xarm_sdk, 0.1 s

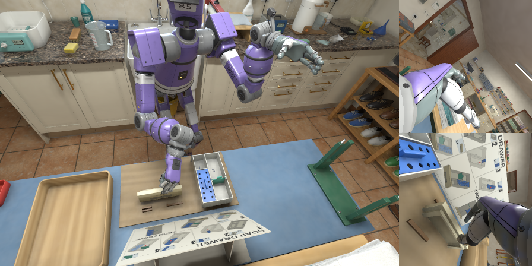R 550 -318 105, -6 -59 -80, 98 -19 7, 22, tips 15 21 124, 15 72 126, 7 44 74, -10 40 66. L 563 140 565, 78 -63 3, -63 -78 2, 96, tips 15 12 123, 21 -106 124, 4 -106 125, -13 -107 122. Base. Camera 897 -399 863, -54 35 -77, 46 88 7
right.set_servo_cartesian([549.6, -318.5, 105.0, 175.3, 36.2, 76.2])
right.set_gripper_position(191)
right.move_thumb(14.7, 21.3, 124.3)
right.move_index(15.0, 72.2, 125.8)
right.move_middle(6.7, 43.5, 74.0)
right.move_ring(-9.7, 40.2, 65.7)
left.set_servo_cartesian([563.2, 139.6, 565.0, 36.2, -88.1, 104.9])
left.set_gripper_position(850)
left.move_thumb(15.0, 12.0, 123.1)
left.move_index(21.1, -105.7, 124.2)
left.move_middle(4.0, -106.2, 125.3)
left.move_ring(-12.6, -106.9, 121.5)
base.move(0.0, 0.0, 0.0)

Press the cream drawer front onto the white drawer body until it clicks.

right.set_servo_cartesian([546.9, -329.8, 103.3, 176.1, 36.0, 72.7])
right.move_thumb(14.7, 20.9, 124.3)
right.move_index(15.4, 72.7, 125.7)
right.move_middle(6.6, 43.8, 73.3)
right.move_ring(-9.8, 40.4, 64.9)
left.set_servo_cartesian([563.1, 139.5, 565.0, 35.9, -88.1, 105.2])
base.move(-0.2, -0.1, 0.0)
